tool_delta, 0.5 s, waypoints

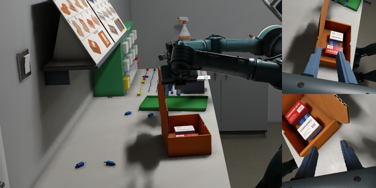R 103 515 1787, -15 81 -57, -87 17 47, 44. L 94 388 1421, -5 62 78, 100 0 6, 29. Base. Camera 667, -2 28 96, 100 6 0

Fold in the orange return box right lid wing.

R512545485521521458493 L542477515499499500500
